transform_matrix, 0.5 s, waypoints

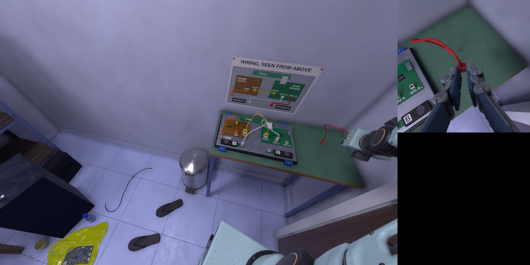R 584 -146 226, 64 -12 -76, -10 -99 7, 11. Base. Camera -15 173 739, 54 32 -78, 51 -86 0
matrix: 0.758 -0.105 0.643 0.584 -0.033 -0.992 -0.122 -0.146 0.651 0.071 -0.756 0.226; gripper: 0.011
base: 0.000 0.000 0.000

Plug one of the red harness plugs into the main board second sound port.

matrix: 0.752 -0.049 0.658 0.595 -0.038 -0.999 -0.032 -0.105 0.658 -0.001 -0.753 0.144; gripper: 0.000
